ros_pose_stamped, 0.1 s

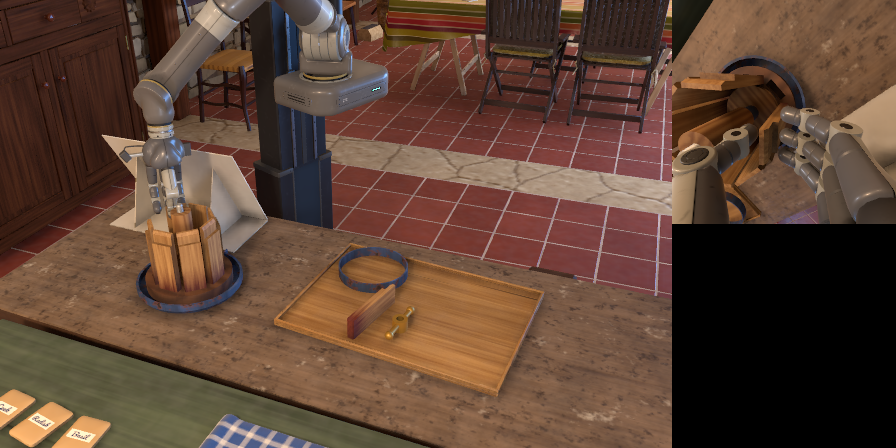R 40 -531 183, 11 -10 -99, -91 39 -14, 28, tips 0 -47 176, 30 4 174, 0 4 174, -30 4 174. Base. Camera 1410 -1296 957, -62 61 -49, 71 71 -2
pose: {position: {x: 0.0404, y: -0.5309, z: 0.1825}, orientation: {x: -0.546, y: 0.835, z: -0.073, w: 0.019}}
gripper: {position: 0.0277}
thumb: {thumb_x: 0.0000, thumb_y: -0.0468, thumb_z: 0.1762}
index: {index_x: 0.0303, index_y: 0.0043, index_z: 0.1741}
middle: {middle_x: 0.0000, middle_y: 0.0042, middle_z: 0.1739}
ring: {ring_x: -0.0303, ring_y: 0.0037, ring_z: 0.1738}
base: {forward: 0.0000, left: 0.0000, turn_left: 0.000}

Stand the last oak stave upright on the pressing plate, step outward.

pose: {position: {x: 0.0477, y: -0.5276, z: 0.2194}, orientation: {x: -0.553, y: 0.830, z: -0.073, w: 0.019}}
gripper: {position: 0.0269}
thumb: {thumb_x: 0.0000, thumb_y: -0.0467, thumb_z: 0.1765}
index: {index_x: 0.0303, index_y: 0.0049, index_z: 0.1748}
middle: {middle_x: 0.0000, middle_y: 0.0042, middle_z: 0.1740}
ring: {ring_x: -0.0303, ring_y: 0.0034, ring_z: 0.1737}
